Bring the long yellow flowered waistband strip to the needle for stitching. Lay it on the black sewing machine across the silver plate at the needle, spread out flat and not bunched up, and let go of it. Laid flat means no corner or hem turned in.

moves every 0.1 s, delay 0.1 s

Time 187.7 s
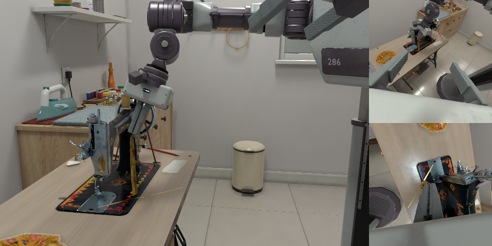C513 R469557458465591478407469520002e498479533 L538495394456549576589510545104e631477348

hold
hold
hold
hold
hold
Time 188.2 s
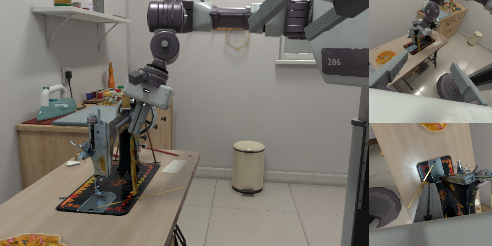C513 R469557458465591478407469520002e498479533 L538495394456549576589510545104e631477348

hold
hold
hold
hold
hold
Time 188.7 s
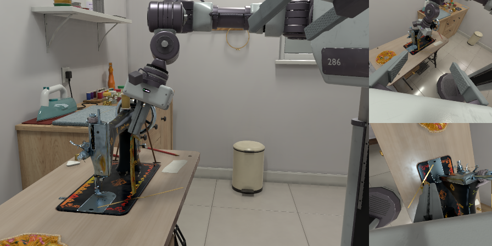C513 R469557458465591478407469520002e498479533 L538495394456549576589510545104e631477348

hold
hold
hold
hold
hold
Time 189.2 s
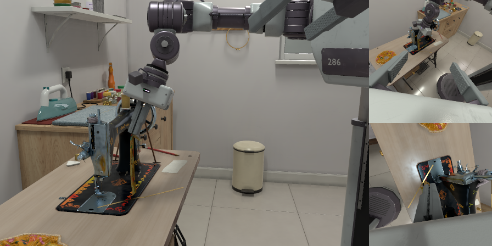C513 R469557458465591478407469520002e498479533 L538495394456549576589510545104e631477348

hold
hold
hold
hold
hold
